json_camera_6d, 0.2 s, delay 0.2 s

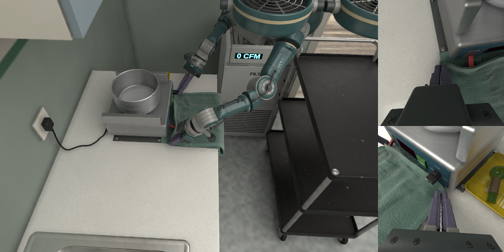R -44 -156 1222, -53 81 23, -61 -56 57, 2. L -66 61 1049, -55 38 74, 16 -82 55, 3. Camera 1796, 0 -62 -79
{"right": {"position": [-0.044, -0.156, 1.222], "rotation": [-0.588, -0.167, -0.792, -0.607, -0.556, 0.568], "gripper": 0.002}, "left": {"position": [-0.066, 0.061, 1.049], "rotation": [-0.818, -0.422, -0.391, 0.162, -0.821, 0.547], "gripper": 0.003}}

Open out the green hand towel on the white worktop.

{"right": {"position": [-0.023, -0.165, 1.208], "rotation": [-0.587, -0.166, -0.792, -0.607, -0.557, 0.567], "gripper": 0.005}, "left": {"position": [-0.046, 0.050, 1.035], "rotation": [-0.819, -0.420, -0.391, 0.160, -0.821, 0.548], "gripper": 0.006}}
